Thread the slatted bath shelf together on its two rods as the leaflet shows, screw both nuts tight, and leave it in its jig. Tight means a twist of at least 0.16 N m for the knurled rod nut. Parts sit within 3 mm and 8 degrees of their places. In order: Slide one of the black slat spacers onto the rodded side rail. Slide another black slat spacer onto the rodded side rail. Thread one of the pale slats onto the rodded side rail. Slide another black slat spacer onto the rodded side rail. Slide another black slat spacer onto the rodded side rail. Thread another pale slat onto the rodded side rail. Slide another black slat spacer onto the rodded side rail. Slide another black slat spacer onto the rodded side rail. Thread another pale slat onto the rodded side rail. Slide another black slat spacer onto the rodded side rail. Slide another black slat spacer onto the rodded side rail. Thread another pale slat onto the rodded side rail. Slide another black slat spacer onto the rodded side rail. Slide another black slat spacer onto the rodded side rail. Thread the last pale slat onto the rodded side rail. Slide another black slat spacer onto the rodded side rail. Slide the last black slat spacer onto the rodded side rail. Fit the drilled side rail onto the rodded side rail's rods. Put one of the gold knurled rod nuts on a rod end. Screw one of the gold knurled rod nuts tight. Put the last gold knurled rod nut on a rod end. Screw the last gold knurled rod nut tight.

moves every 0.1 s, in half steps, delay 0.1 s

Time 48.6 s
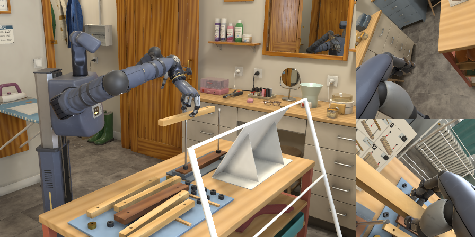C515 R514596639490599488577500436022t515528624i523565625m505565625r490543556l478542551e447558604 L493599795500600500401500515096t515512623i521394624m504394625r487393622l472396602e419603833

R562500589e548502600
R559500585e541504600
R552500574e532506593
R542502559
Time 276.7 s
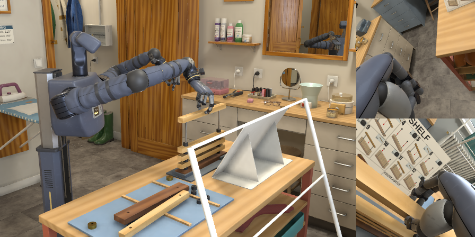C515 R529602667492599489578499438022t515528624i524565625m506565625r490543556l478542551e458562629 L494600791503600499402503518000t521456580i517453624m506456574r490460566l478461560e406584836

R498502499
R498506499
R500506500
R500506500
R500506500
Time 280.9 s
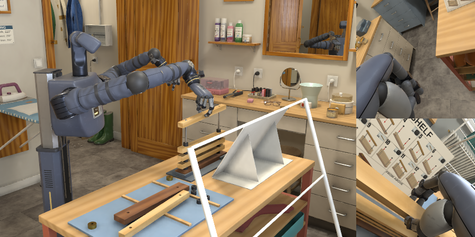C515 R529605667493599491578500437022t515528624i524565625m506565625r490543556l478542551e459563627 L494600791503600499402503518000t521456580i517453624m506456574r490460566l478461560e406585836

R500494500499500502500
R500490500496500502500
R502486501495500504500
R499488502495500504500
R499492502
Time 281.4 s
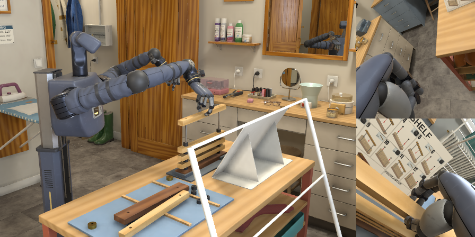C515 R529603667490599488578500437022t515528624i524565625m506565625r490543556l478542551e459562630 L494600791503600500402503518000t521456580i517453624m506456574r490460566l478461560e406585836

hold
hold
hold
R499502497501500498500
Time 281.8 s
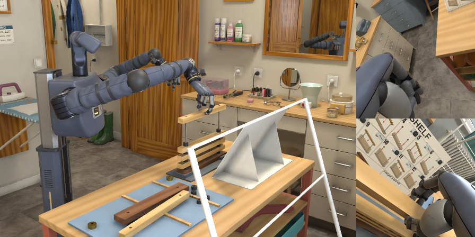C515 R529603667490599488578500437022t515528624i524565625m506565625r490543556l478542551e459562630 L494600791503600500402503518000t521456580i517453624m506456574r490460566l478461560e406585836

R499504497502500497500
R499504497
R502504497
R499502497
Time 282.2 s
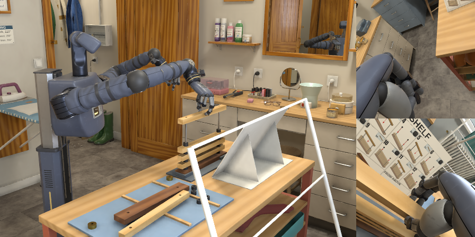C515 R529604667491599489577499437022t515528624i524565625m506565625r490543556l478542551e459563629 L494600791503600499402503518000t521456580i517453624m506456574r490460566l478461560e406585836

hold
R496500502
R495500504
R498500503
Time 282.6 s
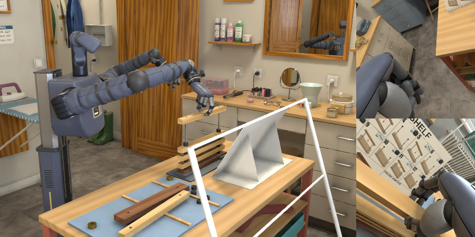C515 R528604667491599489577499437022t515528624i524565625m506565625r490543556l478542551e459563629 L494600791503600499402503518000t521456580i517453624m506456574r490460566l478461560e406585836

R502500501
R503500499
R502502497
hold
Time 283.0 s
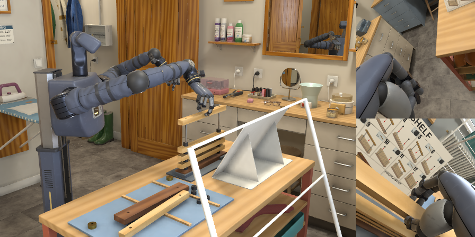C515 R529604667491599489577499437022t515528624i524565625m506565625r490543556l478542551e459563629 L494600791503600499402503518000t521456580i517453624m506456574r490460566l478461560e406585836

R498502499
R497502501
R498504499
hold
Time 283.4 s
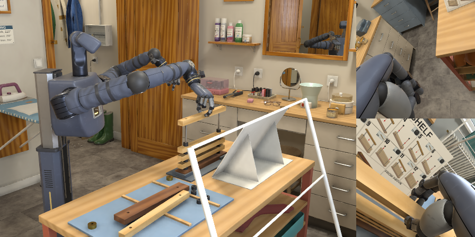C515 R529605667491599489578499437022t515528624i524565625m506565625r490543556l478542551e459563628 L494600791503600499402503518000t521456580i517453624m506456574r490460566l478461560e406585836

hold
hold
R500506500i497485495
R500514500
R500522500
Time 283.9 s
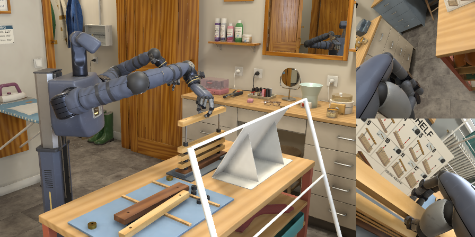C515 R529607667491599489578499437022t515528624i523565625m506565625r490543556l478542551e459564628 L494600791503600499402503518000t521456580i517453624m506456574r490460566l478461560e406585836

R500526500
R499524502
R500518500
R500510500
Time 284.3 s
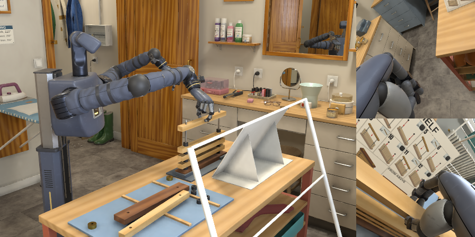C515 R529612667491599488578499437022t515528624i523565625m506565625r490543556l478542551e460567628 L494600791503600499402503518000t521456580i517453624m506456574r490460566l478461560e406585836

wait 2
R498498499
hold
R500506500
R500514500e502500501
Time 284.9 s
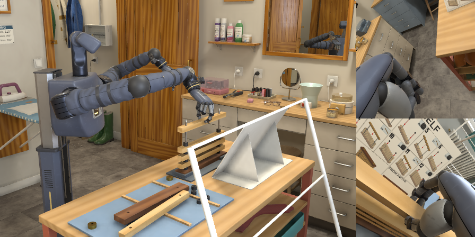C515 R529613667491599489578499437022t515528624i523565625m506565625r490543556l478542551e460567627 L494600791503600499402503518000t521456580i517453624m506456574r490460566l478461560e406585836

R500524500
R500526500
R498524499
R500516500
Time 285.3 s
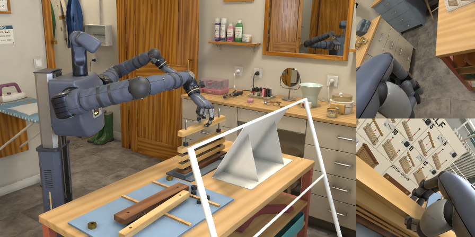C515 R529618667491599489578499437022t515528624i523565625m506565625r490543556l478542551e460569627 L494600791503600499402503518000t521456580i517453624m506456574r490460566l478461560e406584836

R500508500
hold
R498500499
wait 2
R500506500
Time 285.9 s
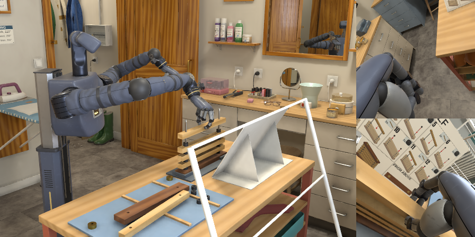C515 R529619667491599489578499437022t515528624i523565625m506565625r490543556l478542551e461570627 L494600791503600499402503518000t521456580i517453624m506456574r490460566l478461560e406584836

R500514500
R500522500
R498526499
R498524499
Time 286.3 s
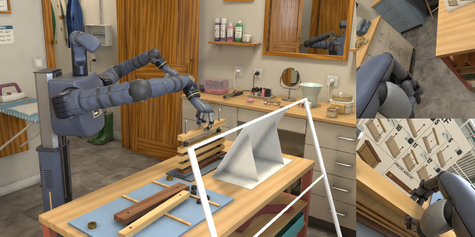C515 R529623667491599489578500437022t515528624i523565625m506565625r490543556l478542551e461572626 L494600791503600499402503518000t521456580i517453624m506456574r490460566l478461560e406584836

R500518500t502520494i499488497m500491497
R500510500t501507498i500496499m500497499
Rt500499500i500501500m500501500
Rt500498500i500502500m500502500
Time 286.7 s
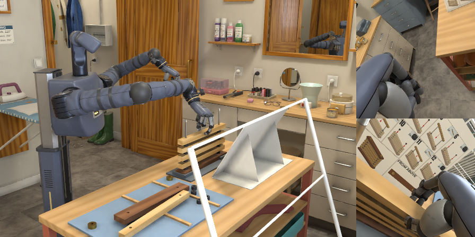C515 R529626667491599488577499437023t515527624i523566625m506566625r490543556l478542551e461574626 L494600791503600499402503518000t521456580i517453624m506456574r490460566l478461560e406584836

Rt500497500i499503500m500503500
Rt500496500i500504500m500504500
Rt500495500i500505500m500505500r500498503l501498502
Rt500497500i501503500m500503500r500499503l501497503
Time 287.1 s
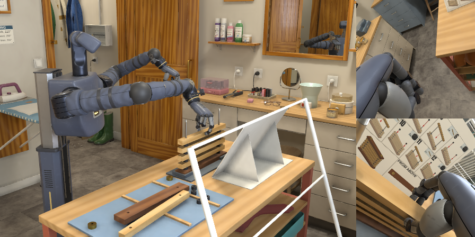C515 R529626667491599489578499437031t515523624i523570625m506570625r490543556l478542551e461574626 L494600791503600499402503518000t521456580i517453624m506456574r490460566l478461560e406584836

Rr500498507l500498506
Rl500500504
R500496500r500500504l501500503
R500482500r500500502l501500502
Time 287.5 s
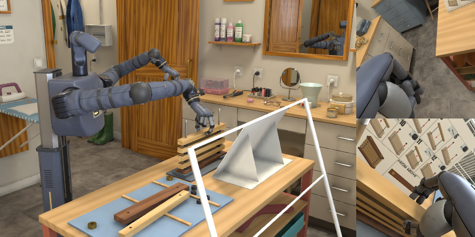C515 R529626667491599489578499437036t514521624i524572625m506572625r490541563l478539557e461574626 L494600791503600499402503518000t521456580i517453624m506456574r490460566l478461560e406584836

R500466500r500500502
R500458500l500500502e494474503
R498460499
R498474499r500499501
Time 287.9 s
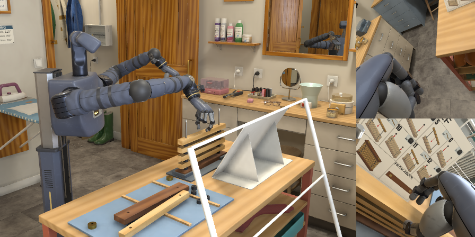C515 R529620667492599489578499437036t514521624i524572625m506572625r490541565l479539559e460569627 L494600791503600500402503518000t521456580i517453624m506456574r490460566l478461560e406584836

hold
hold
hold
R500498500i500501500
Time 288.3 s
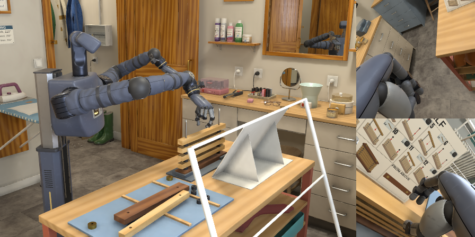C515 R529617667491599489578499437036t514521624i524572625m506572625r490540566l479539559e460569627 L494600791503600499402503518000t521456580i517453624m506456574r490460566l478461560e406584836

Rt500497501i499505501m500496498
Rt500487502i497516502m499483487
Rt501476501i496525501m499474469
Rt501474499i494523499m500477460
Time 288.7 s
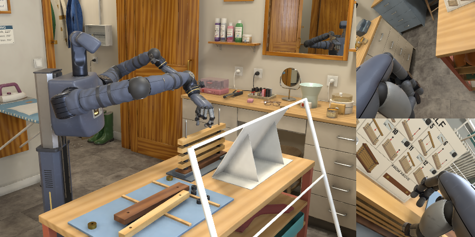C515 R529617667491599489578499437047t514509626i521588628m505555611r490540566l479539559e460569627 L494600791503600499402503518000t521456580i517453624m506456574r490460566l478461560e406584836

Rt501479497i494518496m501488467
R500500500
Rm500499493
Rm500500495
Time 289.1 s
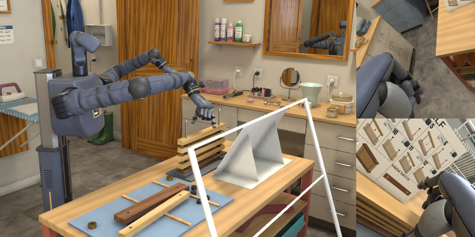C515 R529617667491599489578499437070t515489623i515605624m506543578r490540566l479539559e460569627 L494600791503600499402503518000t521456580i517453624m506456574r490460566l478461560e406584836

R500498500t500504501i500496501m500501496
R500482500t500511501i500489501
R498462499t500513501i500489501
R498440499t500512500i500487500
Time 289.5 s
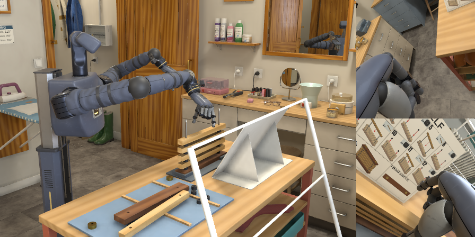C515 R529613667492599489577499437056t516498625i515595625m506544574r490540566l479539559e460567627 L494600791503600499402503518000t521456580i517453624m506456574r490460566l478461560e406584836

R494426494t499511500i499487500
R475420472504498498500t499512500i499487500e476456465
R452428444507496495500t500513500i500487500
R433456417508496493500t500511500i500488500
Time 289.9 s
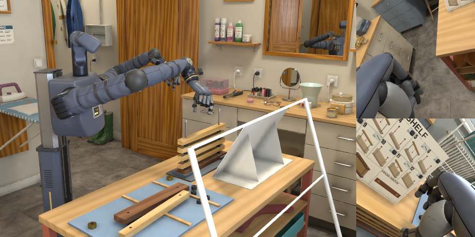C515 R524598662494599491578499438034t515512625i515580625m506544574r490540566l479539559e455559620 L494601792503600499402503518000t521456580i517453624m506456574r490460566l478461560e406585836

R423484402511494493500t500510500i500495500
R419500397511492493500t500507500i500495500e426510362
R422508399511492493500t500502500e415518372
R440530400513492494500t500499500i500499500e414538385
